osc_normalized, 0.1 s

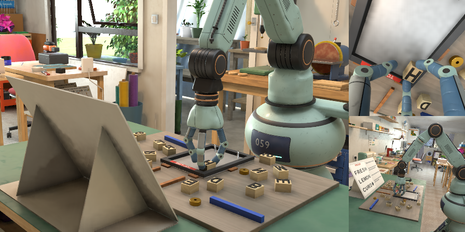R 444 41 42, 0 0 -100, -2 100 0, 40, tips 0 -28 146, 24 14 147, -25 14 146. Base. Camera 1264 735 412, -69 -68 -23, -70 71 2

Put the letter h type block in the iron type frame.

[-0.001, -0.008, -0.002, 0.000, 0.000, 0.000, 0.35, 0.000, 0.000, 0.000, 0.000, 0.000, 0.000, 0.000, 0.000, 0.000, 0.000, 0.000, 0.000]
